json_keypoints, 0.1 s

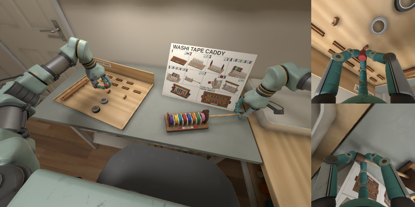R 538 -341 48, -2 7 -100, -27 96 7, 21, tips 0 -28 147, 12 7 149, -11 8 149. L 567 414 79, 16 -9 -98, -85 48 -19, 16, tips 0 16 145, 14 -8 146, -14 -8 146. Base. Head 12 50. Camera 102 16 548, 63 13 -76, 20 -98 0
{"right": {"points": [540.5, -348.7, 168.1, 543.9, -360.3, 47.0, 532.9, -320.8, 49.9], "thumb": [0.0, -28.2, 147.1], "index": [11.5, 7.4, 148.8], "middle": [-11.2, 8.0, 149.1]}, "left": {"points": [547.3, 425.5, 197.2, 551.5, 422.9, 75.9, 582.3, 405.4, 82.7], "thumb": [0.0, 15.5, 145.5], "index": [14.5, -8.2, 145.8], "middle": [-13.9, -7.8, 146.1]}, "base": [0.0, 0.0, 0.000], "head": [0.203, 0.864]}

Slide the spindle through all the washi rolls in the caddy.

{"right": {"points": [538.7, -344.6, 168.0, 540.1, -349.1, 47.3, 533.0, -323.7, 49.2], "thumb": [0.0, -20.9, 144.9], "index": [6.0, 2.9, 145.9], "middle": [-6.7, 3.6, 146.2]}, "left": {"points": [547.2, 425.5, 197.3, 557.9, 419.3, 77.4, 575.8, 409.1, 81.4], "thumb": [0.0, 2.8, 138.6], "index": [-3.5, 1.6, 135.6], "middle": [3.3, 0.4, 136.9]}}
